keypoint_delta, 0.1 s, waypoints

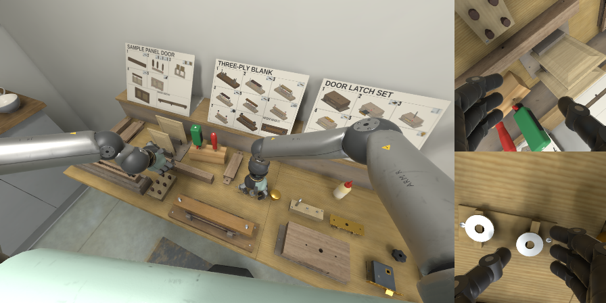R 113 770 371, 1 100 0, 99 -1 -11, 43, tips 0 -31 145, 23 30 147, 0 30 147, -23 30 147. L -271 590 445, -4 77 64, -53 -55 64, 62, tips 0 41 145, 23 -38 147, 0 -39 147, -23 -39 147. Base. Head 7 52. Camera 1623, -1 78 62, 100 1 0

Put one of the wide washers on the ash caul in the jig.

R501502500493501501502501499t500501500i500500500m500500500r500499500 L500500500498498502503502496t500500500i500500500m500500500r500500500 B500501500 E500499
